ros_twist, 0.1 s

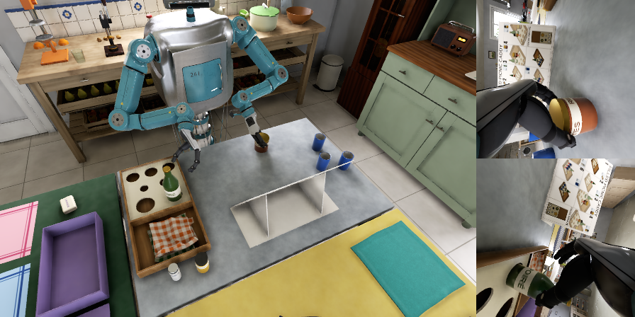R 468 -280 151, 35 -76 -55, 91 42 0, 78, tips 15 0 125, 22 93 126, 4 94 126. L 443 145 70, 25 52 -82, -90 43 0, 78, tips 15 -1 125, 21 -94 126, 4 -94 125. Base. Camera 1172 -472 928, -57 38 -73, 53 85 2

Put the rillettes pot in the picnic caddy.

right_twist: {linear: {x: 0.000, y: 0.000, z: 0.000}, angular: {x: 0.00, y: 0.00, z: 0.00}}
right_gripper: {position: 0.078}
right_thumb: {thumb_x: 0.000, thumb_y: 0.000, thumb_z: 0.000}
right_index: {index_x: 0.000, index_y: 0.000, index_z: 0.000}
right_middle: {middle_x: 0.000, middle_y: 0.000, middle_z: 0.000}
left_twist: {linear: {x: 0.000, y: 0.000, z: 0.000}, angular: {x: 0.00, y: 0.00, z: 0.00}}
left_gripper: {position: 0.080}
left_thumb: {thumb_x: 0.000, thumb_y: 0.062, thumb_z: -0.007}
left_index: {index_x: 0.000, index_y: -0.024, index_z: -0.010}
left_middle: {middle_x: 0.000, middle_y: -0.027, middle_z: 0.000}
cmd_vel: {linear: {x: 0.000, y: 0.000}, angular: {z: 0.00}}
